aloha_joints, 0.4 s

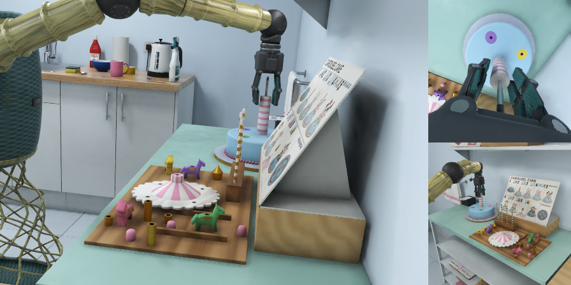R joints 118 8 52 54 -48 -82 -63, 952 -15 1039, 1 0 -100, 99 12 1, 48. Torso joints 532. Base. Camera 852 -1409 1244, -4 97 -25, 100 6 8
[2.065, 0.136, 0.909, 0.951, -0.837, -1.435, -1.095, 0.43, 0.532, 0.000, 0.000, 0.000]

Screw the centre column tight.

[2.019, 0.169, 1.026, 0.954, -0.949, -1.477, -1.925, 0.43, 0.534, 0.000, 0.000, 0.000]
